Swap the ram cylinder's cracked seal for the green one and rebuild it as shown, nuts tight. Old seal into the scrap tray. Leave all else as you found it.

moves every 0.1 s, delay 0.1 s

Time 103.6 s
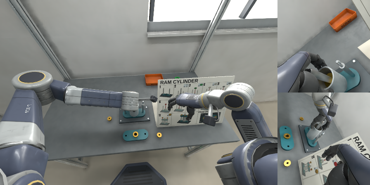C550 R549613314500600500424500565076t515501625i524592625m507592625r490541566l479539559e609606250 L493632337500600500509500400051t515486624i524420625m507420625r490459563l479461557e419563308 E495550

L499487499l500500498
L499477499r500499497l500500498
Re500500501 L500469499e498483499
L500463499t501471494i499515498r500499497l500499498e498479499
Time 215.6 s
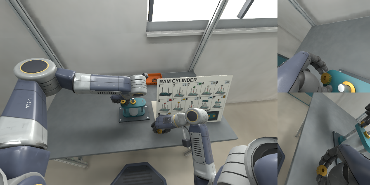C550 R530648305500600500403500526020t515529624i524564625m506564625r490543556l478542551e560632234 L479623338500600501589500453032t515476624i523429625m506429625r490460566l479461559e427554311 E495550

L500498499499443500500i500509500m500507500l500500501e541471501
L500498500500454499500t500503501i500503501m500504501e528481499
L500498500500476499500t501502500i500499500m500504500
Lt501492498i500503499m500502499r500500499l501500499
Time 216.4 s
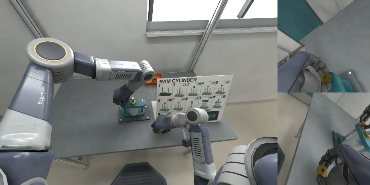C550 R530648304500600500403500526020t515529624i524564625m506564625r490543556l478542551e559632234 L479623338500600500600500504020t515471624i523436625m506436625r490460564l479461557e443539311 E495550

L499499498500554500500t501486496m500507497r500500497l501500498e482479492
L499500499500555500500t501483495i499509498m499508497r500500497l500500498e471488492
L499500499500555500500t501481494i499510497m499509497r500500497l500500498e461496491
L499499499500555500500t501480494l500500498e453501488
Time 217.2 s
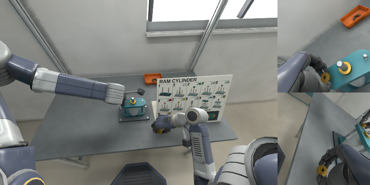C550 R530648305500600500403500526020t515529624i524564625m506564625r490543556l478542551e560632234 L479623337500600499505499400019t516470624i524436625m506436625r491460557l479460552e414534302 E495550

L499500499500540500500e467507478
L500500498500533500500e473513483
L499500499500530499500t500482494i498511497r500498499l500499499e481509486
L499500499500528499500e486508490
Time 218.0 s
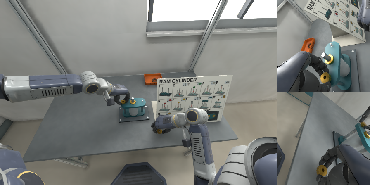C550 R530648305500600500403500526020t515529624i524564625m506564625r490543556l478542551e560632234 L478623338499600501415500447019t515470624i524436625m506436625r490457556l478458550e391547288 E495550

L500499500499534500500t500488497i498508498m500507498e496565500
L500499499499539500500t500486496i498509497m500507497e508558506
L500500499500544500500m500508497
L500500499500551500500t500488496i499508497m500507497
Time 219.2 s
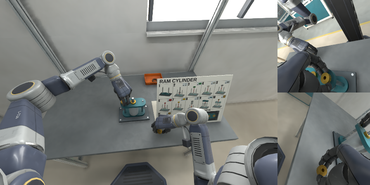C550 R530648304500600500403500526020t515529624i524564625m506564625r490543556l478542551e560632234 L478622338501600500435500576026t515473624i524433625m506432625r490457556l478458550e413570305 E495550

Lr500502506l501502505
Lr500501505l500501504
L500500499500493500500m501500500l500500504e494497497
L500500498500472500500r500500502l500501504
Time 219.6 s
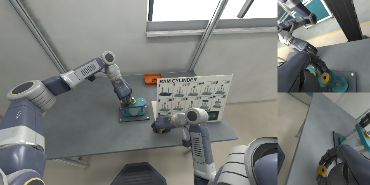C550 R530648304500600500403500526020t515529624i524564625m506564625r490543556l478542551e560632234 L479623338500600500432500573034t515478624i524430625m506428625r490459561l478460555e412570304 E495550

L499499498500452500500i500499500r500500502l501501504e461504474
L499499498500445500500r500500502
L499499499501446500500r500500502
L500499499501451499500r500500502l500500501e471488474
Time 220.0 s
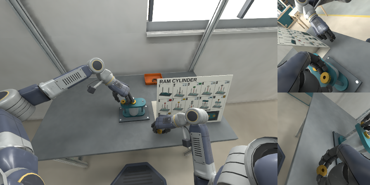C550 R530648305500600500403500526020t515529624i524564625m506564625r490543556l478542551e560632234 L478623338499600500401499516034t515478624i524429625m507429625r490459564l479461559e399571295 E495550

L502498500501457499500e481473484
L502499499500462499500r500501501
L501499499500466499500r500501501e494469495
L500499498500468500500e502463502
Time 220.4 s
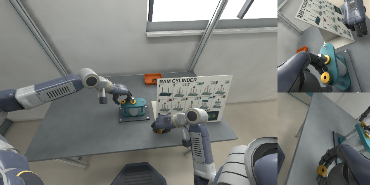C550 R530649305500600500403500526020t515529624i524564625m506564625r490543556l478542551e560632234 L478623338500600500411500454034t515478624i524429625m507429625r490459565l478461560e389562287 E495550

L501500498500469500500
L501500498500468500500
L501500499500466500500
L501499500500465499500e512507514
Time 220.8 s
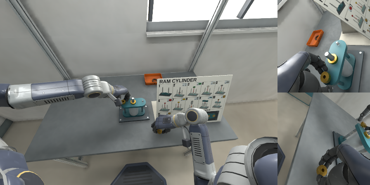C550 R530649305500600500403500526020t515529624i524564625m506564625r490543556l478542551e560632234 L478623337499600500442499418034t515478624i524429625m507429625r490460566l478461560e391552289 E495550

L501499500500460499500
L501499500500451500500e535512531
Re498501502 L501499500500445501500
L501499500500444501500e550514533
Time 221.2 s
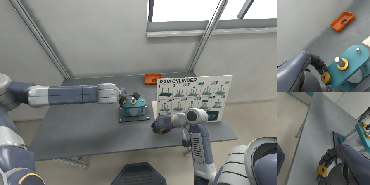C550 R530649305500600500403500526020t515529624i524564625m506564625r490543556l478542551e560632234 L479623338501600500505500400034t515478624i524429625m507429625r490460566l478461560e400557298 E495550

L501500499500443501500e551513528
Re499501502 L500500498499443501500e553492523
L500501497499444501500t500499500e551469517
Re497503503 L500499498499444501500t500492499i500503500m500503499r500500499l500500499e550461511
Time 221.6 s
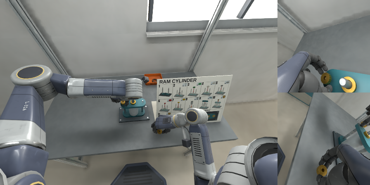C550 R530648304500600500403500526020t515529624i524564625m506564625r490543556l478542551e559632234 L478623338501600500584500446034t515478624i524429625m507429625r490460566l478461560e427554311 E495550

L500498499499443500500t500493500i500506500m500507500r500500501l501500500e546464505
L500498499499443500500t500499500i500503500m500502500r500500501e539472501
L500498499500456500500t501495499m500501500r500500499l500500499e526483499
L500499500500479500500t502487496i499503499m499503498r500500497l500500497
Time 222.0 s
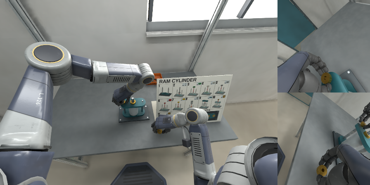C550 R530648305500600500403500526020t515529624i524564625m506564625r490543556l478542551e559632234 L478623338500600501599500516026t515474624i524433625m507433625r490460566l479461559e441543312 E495550

L499500499499494499500t502479494i499509498m499509497r500500497
Lr500500497l501499497
L498499499500513500500r500500497
L498499499500535500500r500500497l501499498e495485496
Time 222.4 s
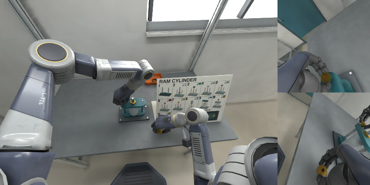C550 R530648304500600500403500526020t515529624i524564625m506564625r490543556l478542551e559632234 L479623338500600500598500519020t515470623i524435625m506435624r490460562l479460555e443541312 E495550

L498500498500550500500r500500497l500500498
L498500498500555500500l500500498
L498500499499555500500r500499497l500500498e470489492
L498500499500555500500
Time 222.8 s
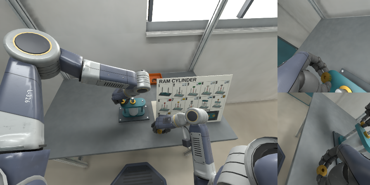C550 R530648305500600500403500526020t515529624i524564625m506564625r490543556l478542551e559632234 L479623338500600500588500453020t516470623i524435625m506435624r490460559l479460553e438535310 E495550

L498500499500556500500e453498487
L499500499500556500500t500482494r499499499l500499499
L499500499500555500500e445506478
L499500499500556500500
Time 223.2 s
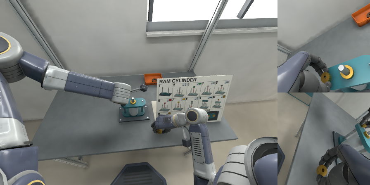C550 R530648305500600500403500526020t515529624i524564625m506564625r490543556l478542551e559632234 L479623338500600499524500403020t516470623i524435625m506436624r490459557l479459552e420533304 E495550

L499500499500550499500r500499499l500499499e455504472
L499499499501540499500e467505477
L500500499500534499500e476507483
L500500499500531500500e481511487
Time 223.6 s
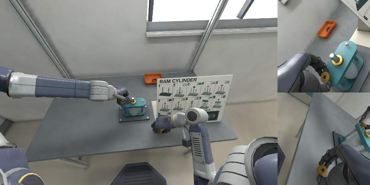C550 R530648305500600500403500526020t515529624i524564625m506564625r490543556l478542551e560632234 L478623337499600500457499410020t516469623i524434625m506435624r490458556l478458551e401535294 E495550

L500500499500529499500e484513490
L500500500500527499500
L500500500501526500500e487525495
L500499500501525500500e483545494
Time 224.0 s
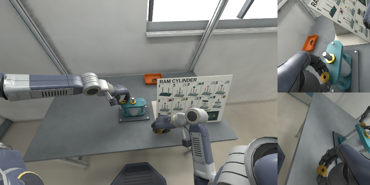C550 R530649305500600500403500526020t515529624i524564625m506564625r490543556l478542551e560632234 L478623338499600500420500440020t515469623i524434625m506435624r490458556l478458551e393542289 E495550

L501499500500529500500e488560497
L501500500500536500500e498566501
L501500500500540500500e511558508
L501500499500545500500
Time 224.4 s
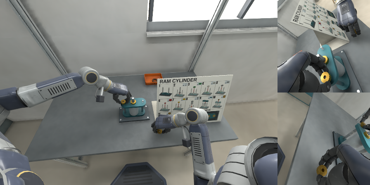C550 R531648305500600500403500526020t515529624i524564625m506564625r490543556l478542551e560632234 L479623338500600500402500478020t515469623i524434625m506435624r490458556l478458551e391562288 E495550

L501500499500551501500t500484495i498509498r500499500
L501500499500555501500e540500534
L501500499500555501500t500486496i499507498
L501499499501540500500t500494498i500503499m500503499
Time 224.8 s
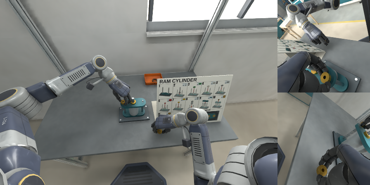C550 R530648304500600500403500526020t515529624i524564625m506564625r490543556l478542551e560632234 L478623338500600500421500561020t514470623i523435625m505435624r490457556l478458551e408571301 E495550

L501499498501522501500t501500500i501499500m500499500r500501500e520493513
L500500498500510501500t500501500i500497500m500497500
L500500498500503501500t500501500i500496500m500496500
L500500499t500501499m500496500
